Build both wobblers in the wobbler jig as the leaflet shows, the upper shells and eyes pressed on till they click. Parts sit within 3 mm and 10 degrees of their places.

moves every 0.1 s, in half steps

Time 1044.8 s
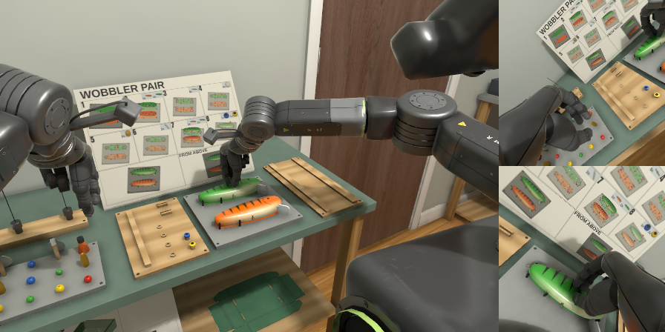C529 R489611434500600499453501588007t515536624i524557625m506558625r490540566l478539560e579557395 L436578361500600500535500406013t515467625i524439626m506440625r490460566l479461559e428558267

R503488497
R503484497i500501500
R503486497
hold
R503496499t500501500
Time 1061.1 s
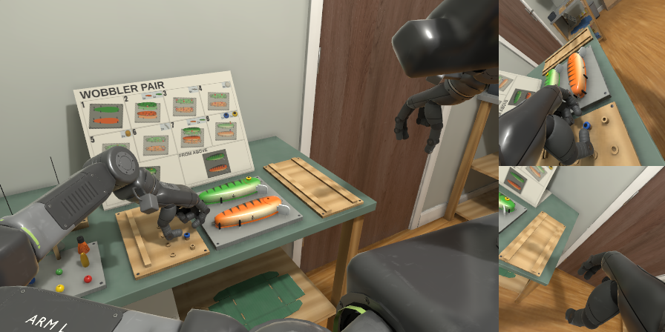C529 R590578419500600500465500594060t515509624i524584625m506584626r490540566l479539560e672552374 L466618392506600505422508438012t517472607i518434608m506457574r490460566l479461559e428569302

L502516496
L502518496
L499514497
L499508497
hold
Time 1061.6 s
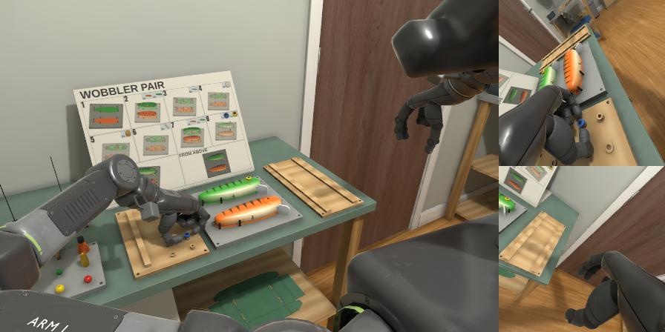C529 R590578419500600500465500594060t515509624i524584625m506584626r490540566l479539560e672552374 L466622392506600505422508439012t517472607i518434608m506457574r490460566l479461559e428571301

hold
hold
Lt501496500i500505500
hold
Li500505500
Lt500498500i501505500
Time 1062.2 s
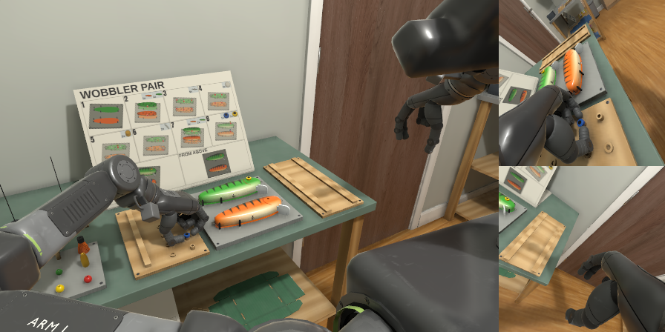C529 R590578419500600500465500594060t515509624i524584625m506584626r490540566l479539560e672552374 L466623392506600505422508439006t518468607i518439608m506457574r490460566l479461559e428571301

Lt500498500i501505500
Lt500498500i501505500
Lt500500499i500501499
Li500501499m500500499r500500499l500500499
Lm500500498r500500498l500500498
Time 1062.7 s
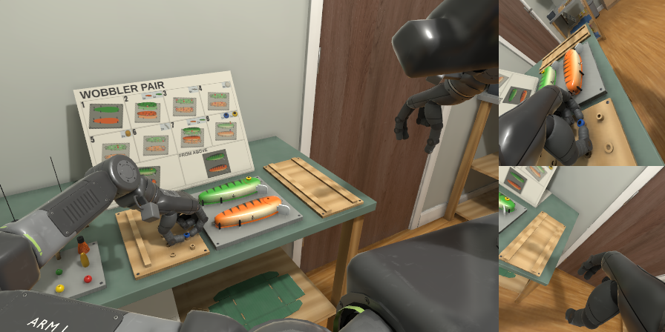C529 R590578419500600500465500594060t515509624i524584625m506584626r490540566l479539560e672552374 L466622392506600505422508438004t518468606i519442608m506457574r490460566l479461559e428571301

Lt500498499i500502499m500500497r500500497
hold
Lm500500498l500500499
hold
L500496500i500502499
L500484500
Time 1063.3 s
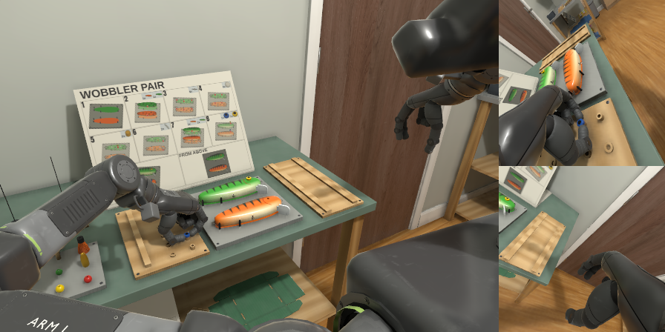C529 R590578419500600500465500594060t515509624i524584625m506584626r490540566l479539560e672552374 L466623392506600505422508438003t518467606i518442608m506456571r491460563l479461557e428571301

L504468500
L515448507e502476510
L530436516
L557446533
L581466549
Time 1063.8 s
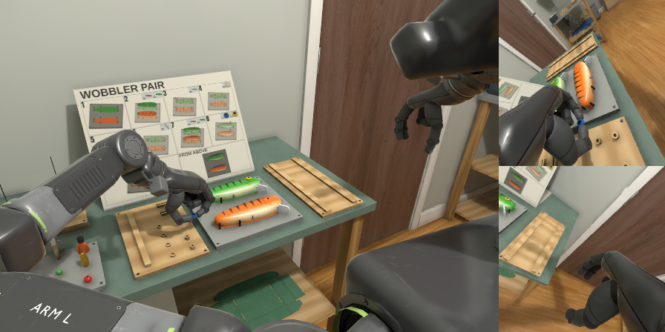C529 R590578419500600500465500594060t515509624i524584625m506584626r490540566l479539560e672552374 L470612395506600505422508438003t518467606i518442608m506456570r491460563l479461557e430566306

L593486556e531486576
L597494558e538484579
L597498556e543488579
L596498555e548490577
L590504553e551494575
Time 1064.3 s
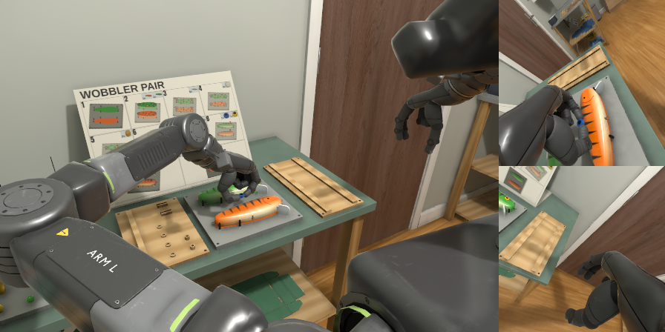C529 R591578419500600499465500594060t515509624i524584625m506584626r490540566l479539560e672552374 L495609410506600504421508439003t518467606i518442608m506456570r491460563l479461557e440563327

L583506550e551498566
L557518533e538506546
L532522517
L509514504
L501504498
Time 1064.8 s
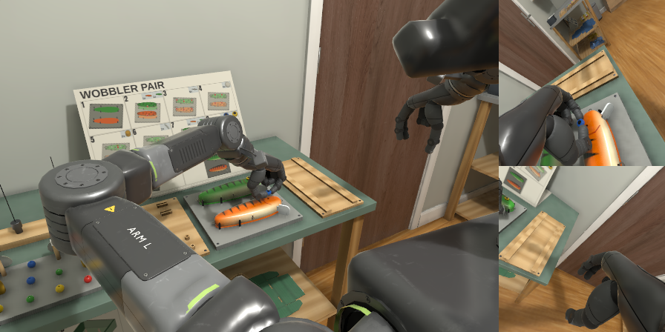C529 R591578419500600499465500594060t515509624i524584625m506584626r490540566l479539560e672552374 L511613419506600504421507439003t518467606i518442608m506456570r491460563l479461557e448563337

hold
hold
hold
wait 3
L497498497
hold
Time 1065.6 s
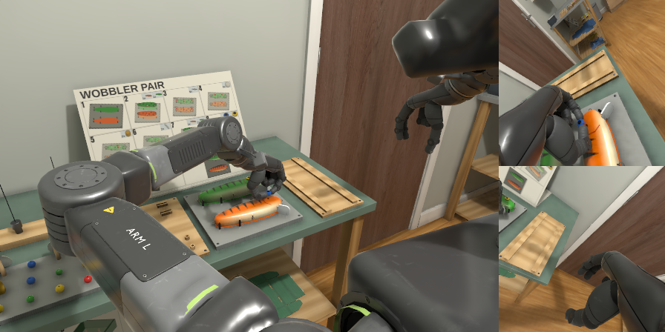C529 R591578419500600499465500594060t515509624i524584625m506584626r490540566l479539560e672552374 L511614419506600505422508438003t518467606i518442608m506456570r491460563l479461557e448563337

hold
hold
L499502497498500499500
L500508496496500498500
L500510496496500498500
L499506497
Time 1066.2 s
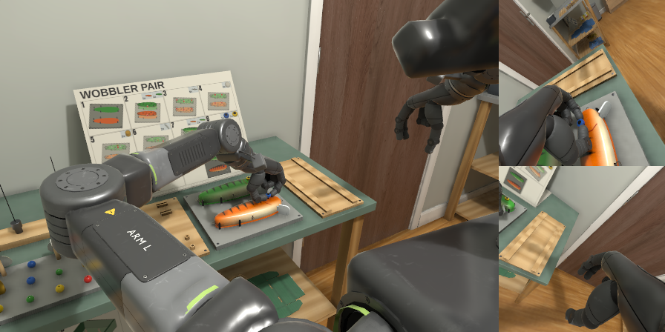C529 R591578419500600499465500594060t515509624i524584625m506584626r490540566l479539560e672552374 L511616419507600503422507438003t518467606i518442608m506456570r491460563l479461557e448564337

hold
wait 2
Lt500499500i500501500
Lt500501500i500499500
Lt500502500
Lt500503500i500498499
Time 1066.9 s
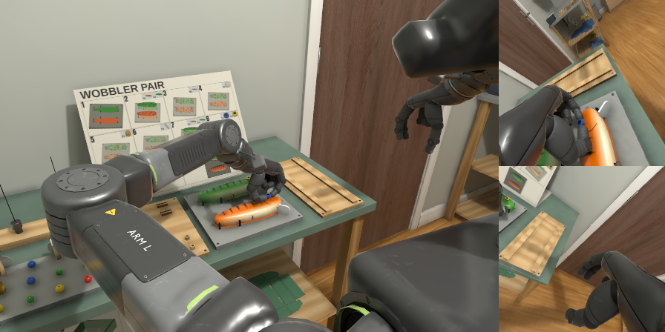C529 R591578419500600499465500594060t515509624i524584625m506584626r490540566l479539560e672552374 L511616419507600503422507438004t518468606i518441608m506456570r491460563l479461557e448565338

Lt500503500i500497500
hold
Lt500502500
hold
L499500497
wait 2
L499490497499500502500t500501501
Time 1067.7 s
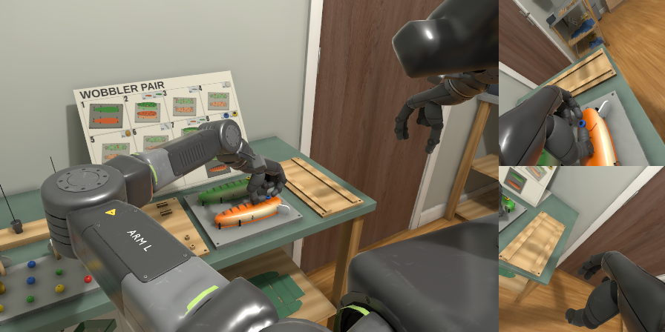C529 R591578419500600500465500594060t515509624i524584625m506584626r490540566l479539560e672552374 L511616419507600503422507438009t518471606i518438608m506456570r491460563l479461557e448565338

L499480497498500504500
L501466498497500505500t500499501i499499500m500500501r500500501l500500501
L503458499497500507500t500498500m500500502r500500502l500500502
L501462498498500508500m500500503
L499472497499500506500r500500502
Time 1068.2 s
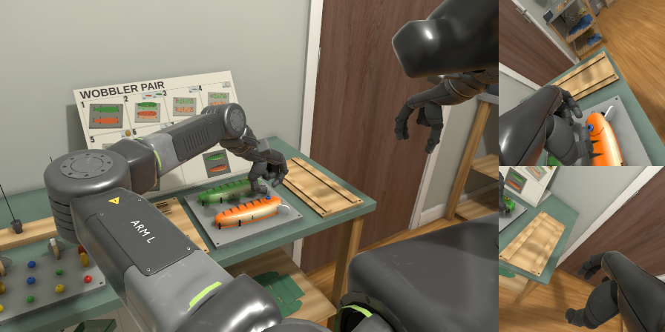C529 R591578419500600500465500594060t515509624i524584625m506584626r490540566l479539560e672552374 L511608419502600500421502438008t518470607i518437608m506457572r491460565l479461558e450559339

L499484497498500504500m500500502l500500501
hold
hold
Li500499500
Lt512494502i499490505m499500505r500500501
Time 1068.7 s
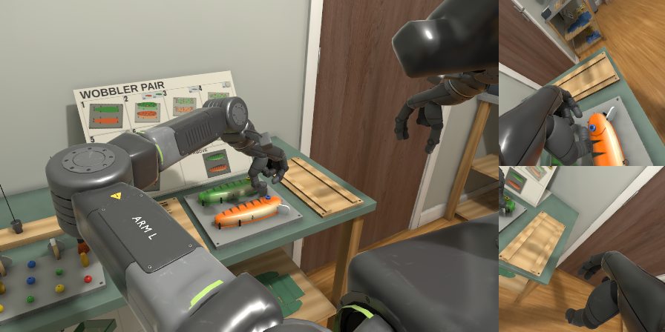C529 R591578419500600499465500594060t515509624i524584625m506584626r490540566l479539560e672552374 L511607419500600499421500438008t518469606i518437608m506457574r491460566l478461559e451558339

Lt535478500i497465510m498489532r499500517l500501506
Lt546460489i504436500m496446551r496473548l496492530
Lt536447475i508437488m498402530r493422547l486457544
Lt509446467i508455480m500401496r493402517l479427527
Lt492461473i507481486r496423488l483425497
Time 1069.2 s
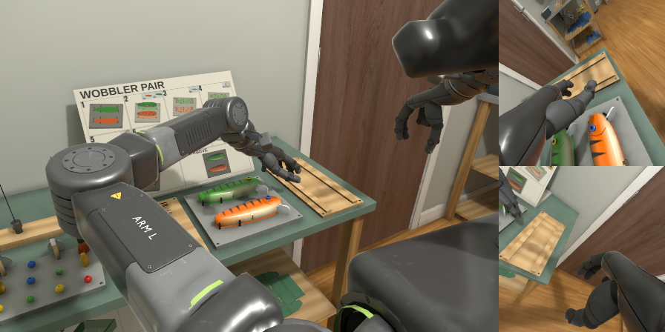C529 R591578419500600499465500594060t515509624i524584625m506584626r490540566l479539560e672552374 L511607419500600500421500438034t568408581i523361602m504358613r483378614l461408604e451558339

Lt491481484i503496496m501486490l494462489
Lt492497499i499511510m500506505r500489491l501491494
Lt496514510i492540525m499544520r501519512l501504503
Lt489529515i492571526m500587502r504571514l506535511
Lt479541510i495581513m502593466r507597481l515569493
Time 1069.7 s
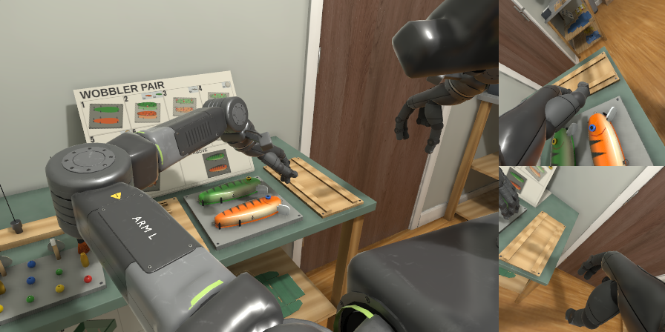C529 R591578419500600499465500594060t515509624i524584625m506584626r490540566l479539560e672552374 L511607419500600500421500438000t554409584i518395624m503395625r484384616l461393598e451558339

Lt469543498i499553502m503561454r506576454l516569467
Lt476532494i500524497r504533452l507542460
Lt486519496l504511474
Lt493505497m500501494r500500492l504500492
L499496497501500498500t497502498i500503499m500500495r500500497l502500495
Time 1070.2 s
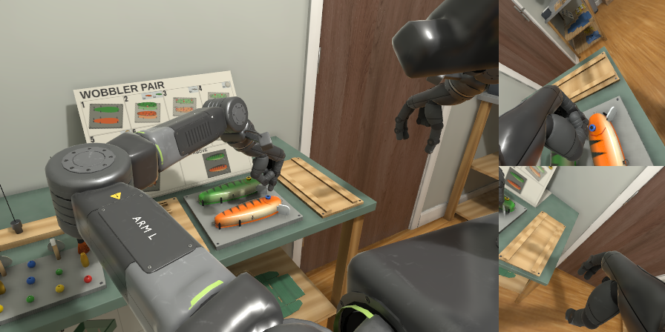C529 R591578419500600499465500594060t515509624i524584625m506584626r490540566l479539560e672552374 L511607419500600500421500438000t523454582i517448626m506456577r490460567l477462563e451558339

L497484497503500495500t498502498i500503499l501499496
L495476496506502487500i501504499r500500499
L492492494512506470500e471538473
L486514491517506455500
L486522491517504459500
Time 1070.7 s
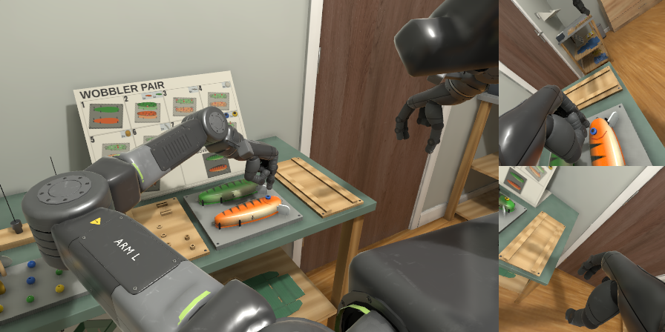C529 R591578419500600500465500594060t515509624i524584625m506584626r490540566l479539560e672552374 L510605418520598507421520441000t521456580i518452625m506456575r490460566l477461560e445566334

L491520496512504475500
L499510497506502487500
hold
hold
hold
hold
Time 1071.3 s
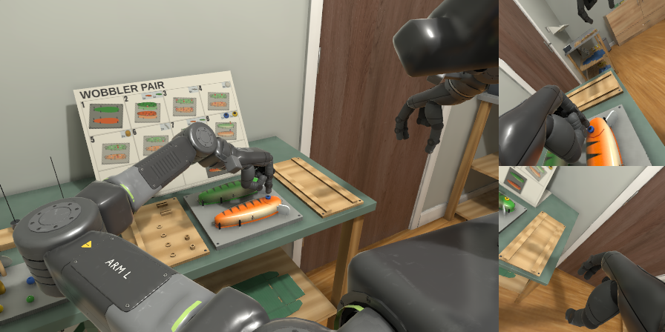C529 R591578419500600500465500594060t515509624i524584625m506584626r490540566l479539560e672552374 L510608418531594512424532444000t521456580i518452624m506456575r490460566l477461560e443573331

L499504497
L499508497
L499510497
L499508497
L499508497
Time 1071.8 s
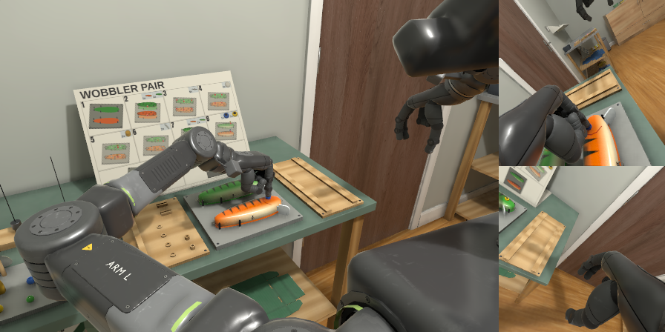C529 R591578419500600499465500594060t515509624i524584625m506584626r490540566l479539560e672552374 L510610418531594512424532444000t521456580i518452624m506456575r490460566l477461560e443575331

L499510497
L499514497
L497518497
L497520497i499500500
L497524497
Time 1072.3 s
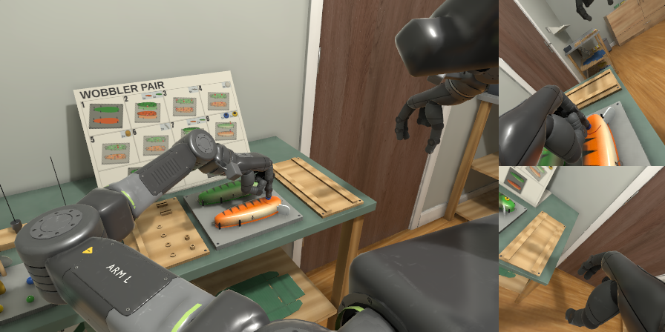C529 R591578419500600500465500594060t515509624i524584625m506584626r490540566l479539560e672552374 L510611418532594513424533444000t521456580i517451625m506456575r490460566l477461560e443576331

hold
L497520497497502501500
L497514497i500502499
L498506499
L500498500
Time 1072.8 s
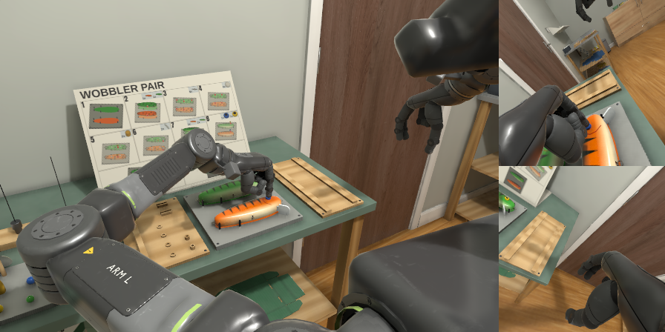C529 R591578419500600499465501594060t515509624i524584625m506584626r490540566l479539560e672552374 L510611418532594512424533444000t521456580i517451625m506456575r490460566l477461560e443576331

L499492497e499486502
L499486497i500504499
L499482497
L502484496i500501500
L499492497i500498501
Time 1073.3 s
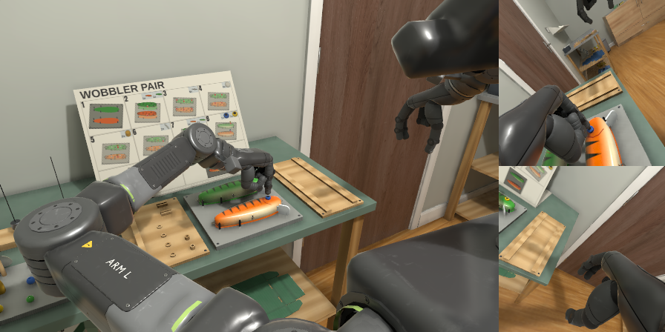C529 R591578419500600500465500594060t515509624i524584625m506584626r490540566l479539560e672552374 L510608418532594511424532444000t521456580i518454624m506456575r490460566l477461560e443574331

hold
hold
hold
L495486506500498500500
L489476519500496500500
L474480545500490500500
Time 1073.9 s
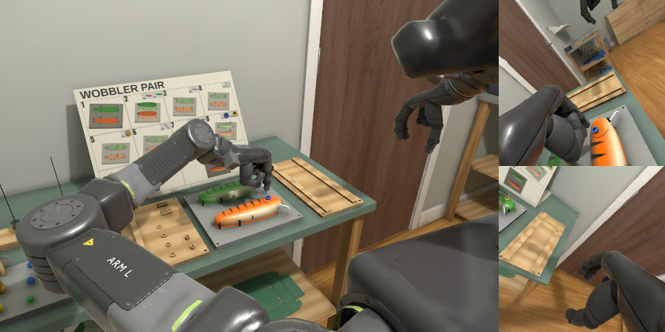C529 R591578419500600500465500594060t515509624i524584625m506584626r490540566l479539560e672552374 L508606420532594512424532443000t521456580i518453624m506456575r490460566l477461560e443573332

L463492569500484500500
L456500581500480500500e536498541
L457504577502482501500e540496543
L469510556502486501500
L481516531502490501500
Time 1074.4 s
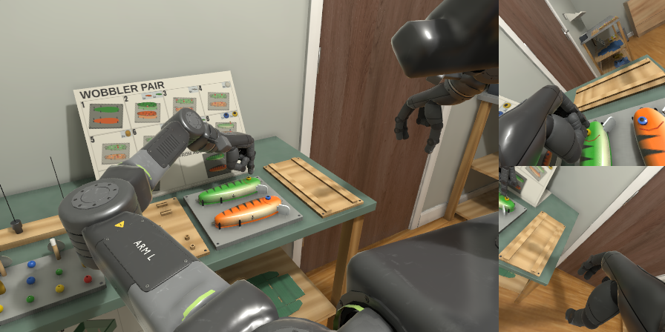C529 R591578419500600500465500594060t515509624i524584625m506584626r490540566l479539560e672552374 L499606439530594516433532433000t521456580i518453624m506456575r490460566l477461560e452572341

L491512509
L497504501
hold
hold
hold
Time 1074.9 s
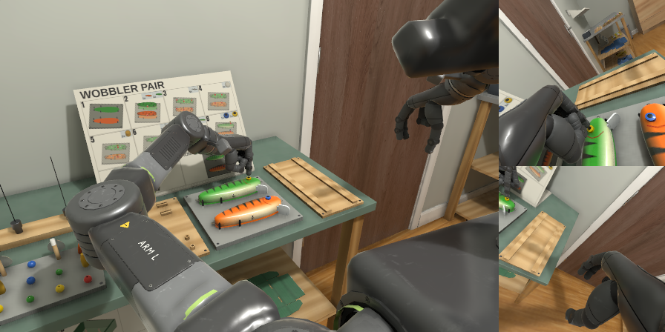C529 R591578419500600500465500594060t515509624i524584625m506584626r490540566l479539560e672552374 L498608441529594517435532432000t521456580i518453624m506456575r490460566l477461560e453573342

L499502497
L499506497
L499508497
L499508497
L499508497
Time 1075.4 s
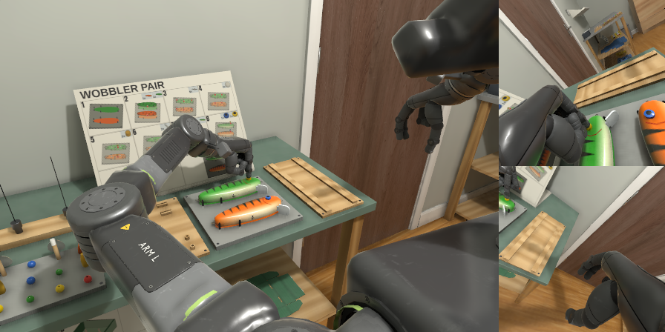C529 R591578419500600499465500594060t515509624i524584625m506584626r490540566l479539560e672552374 L498610441529594517435532432000t521456580i518453624m506456575r490460566l477461560e453575342

L499510497
L497514497
L498518495i499499500
L498522495
L497524497
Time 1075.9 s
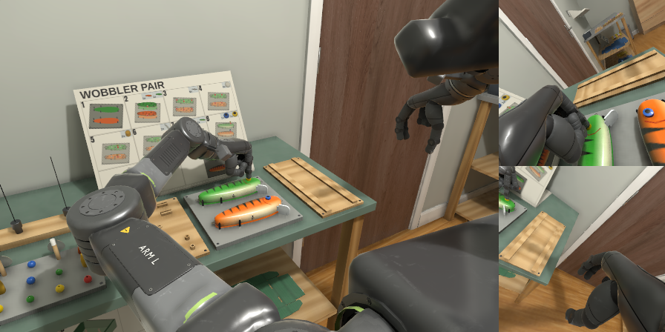C529 R591578419500600500465500594060t515509624i524584625m506584626r490540566l479539560e672552374 L498611441530594518435534432000t521456580i517453624m506456575r490460566l477461560e453576342

L497524497i499498501
L497522497i499499500
L497516497
L499508497i499498501
L499500497i499498501
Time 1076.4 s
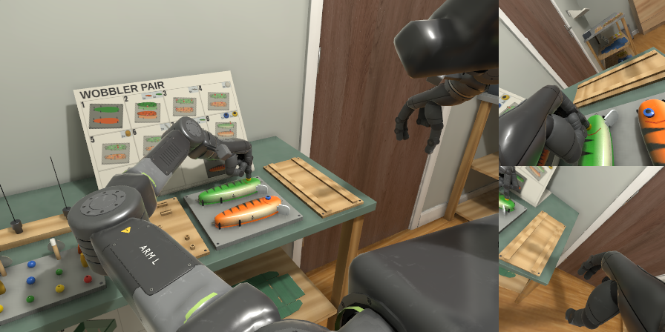C529 R591578419500600499465501594060t515509624i524584625m506584626r490540566l479539560e672552374 L498611441530594517435533432000t521456580i517453624m506456575r490460566l477461560e453576342

L499492497
L499486497
L501482498
L502486496i500501500
hold
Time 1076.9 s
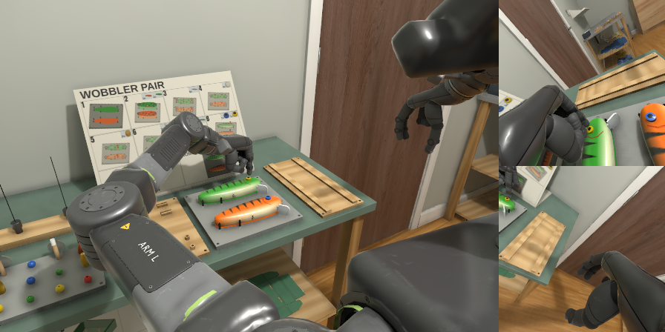C529 R591578419500600500465500594060t515509624i524584625m506584626r490540566l479539560e672552374 L498609441529594517435532432000t521456580i517451625m506456575r490460566l477461560e453574342

hold
hold
L496482494500498500500
L492466488498494504500
L482452472495486506500e472450474
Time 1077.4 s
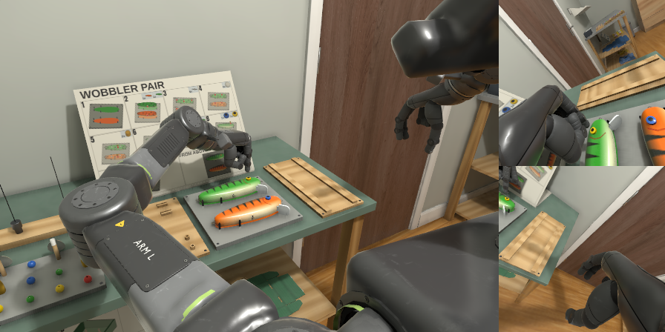C529 R591578419500600499465500594060t515509624i524584625m506584626r490540566l479539560e672552374 L497604439527595517436531429000t521456580i517453624m506456575r490460566l477461560e451572341

L470448451493478510500
L456454433490472513500
L449466424487470514500
L447474420487470514500
L445478419488470512500
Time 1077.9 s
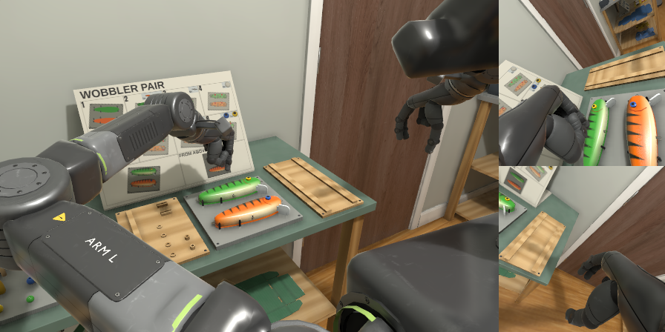C529 R591578419500600499465500594060t515509624i524584625m506584626r490540566l479539560e672552374 L484595421512598513454517413000t521456580i517453624m506456575r490460566l477461560e439556324

L446478417486470511500e470454427
Re498494499 L446478417484470510500e478456433
L449480424484472510500
L454480432485474508500
L465486448489482506500
